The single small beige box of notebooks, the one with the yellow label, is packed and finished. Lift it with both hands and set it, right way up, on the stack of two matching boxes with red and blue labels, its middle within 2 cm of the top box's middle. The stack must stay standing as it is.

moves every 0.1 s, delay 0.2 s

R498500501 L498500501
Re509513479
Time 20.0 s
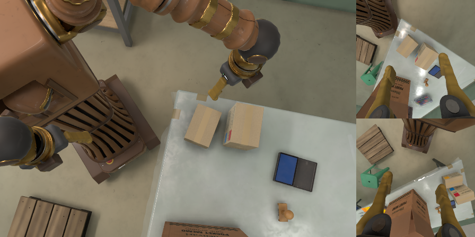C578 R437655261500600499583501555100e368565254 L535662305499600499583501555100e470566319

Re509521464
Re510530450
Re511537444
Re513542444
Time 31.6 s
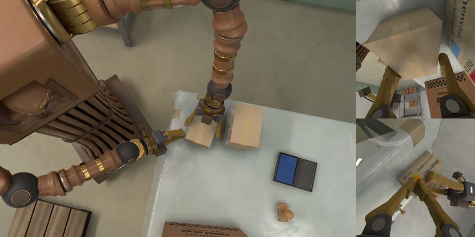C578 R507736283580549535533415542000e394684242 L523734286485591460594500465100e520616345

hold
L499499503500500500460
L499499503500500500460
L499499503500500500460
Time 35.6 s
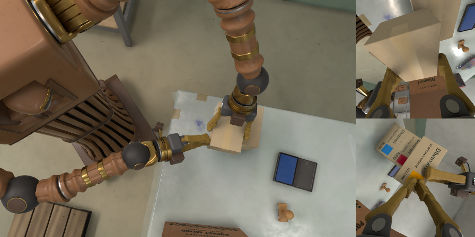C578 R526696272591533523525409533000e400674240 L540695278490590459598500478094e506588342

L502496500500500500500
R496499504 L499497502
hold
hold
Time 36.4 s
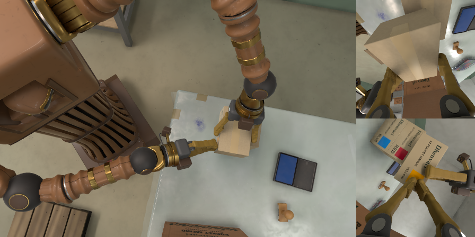C578 R530696269592532522524408532000e404670242 L543695275492590458598500481094e507590339

R493512507 L498508503
R493510507 L502507506
R492507507 L507504509
R492503508 L516501514
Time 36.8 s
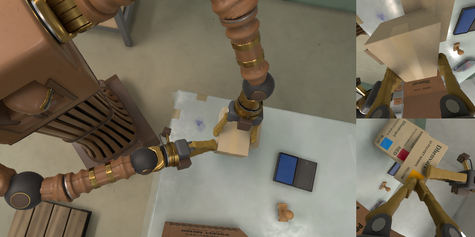C578 R529699269592532522524408532000e404672243 L543698276491590458598500481094e509592339

R491502509 L524500517
R491501508 L529500519
R491501508 L529500520
R491500508 L524499517
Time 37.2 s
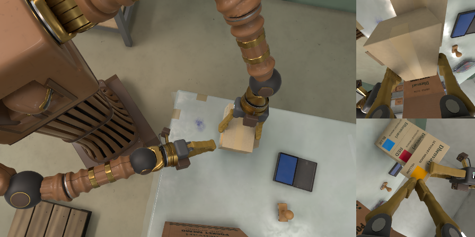C578 R529700269592532522524409532000e403673243 L550698280491590458598500480094e511595341

L518499514
L510499509
hold
hold
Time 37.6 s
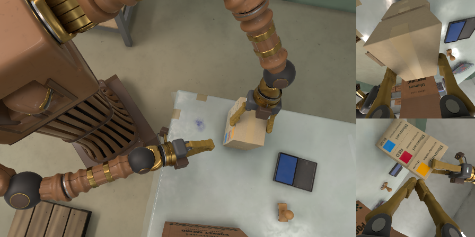C578 R528700270592532522524409532000e402674242 L557698283491590458598500480094e513597343

hold
L500499503500500500510
hold
hold
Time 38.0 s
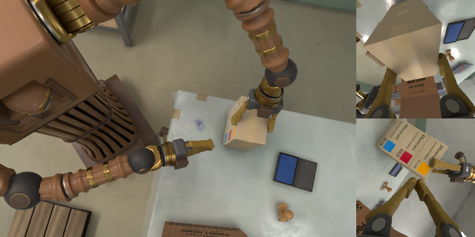C578 R528700270592532522524409532000e402674242 L557698284491590458598500480095e513598343

hold
R493500506 L499497501
R490499505 L499493502
R485497503 L500485504
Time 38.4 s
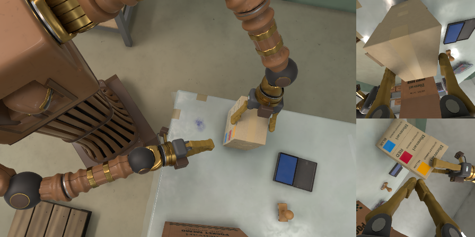C578 R528700270592532522524409532000e402674242 L558698284491590458598500480100e513598343

R475493500500500500500 L500473510
R466489497 L501462517
R461486494 L503456527
R461486494 L504455533e490486503
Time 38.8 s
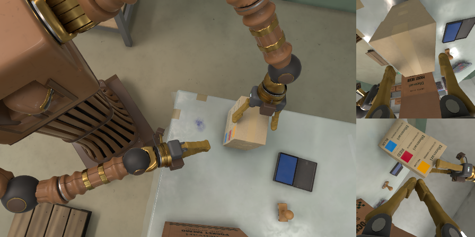C578 R522698268592532522525409532000e397678238 L558692286491590458598500480100e511594346

R467489496 L504463533e493490501
R475493499500500500500 L503473526e497496496
R486496501 L501485516501500500500e502502492
R493498502 L500493508
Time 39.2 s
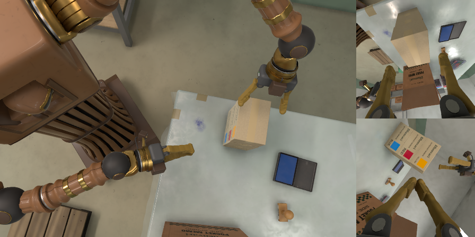C578 R511694265592532521525409532000e389681232 L560680295491590458598500480100e507588351

hold
hold
R498500503
hold
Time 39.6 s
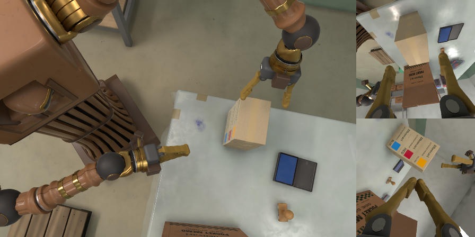C578 R509693265592532521525408532000e386682231 L560677297491591459598500480100e505586353

hold
hold
hold
L498499502
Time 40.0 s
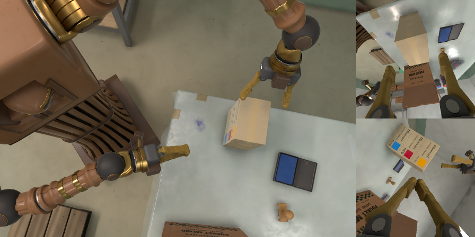C578 R509693265592532521524408532000e386682231 L560677297491591459598500480100e505586353

hold
hold
hold
hold
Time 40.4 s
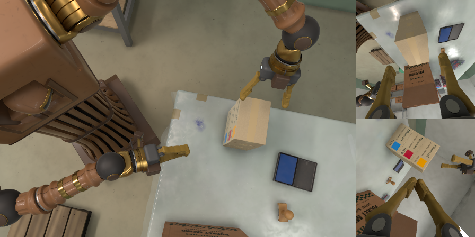C578 R509693265592532521524408532000e386682231 L560677297491591459598500480100e505586353

hold
hold
hold
hold
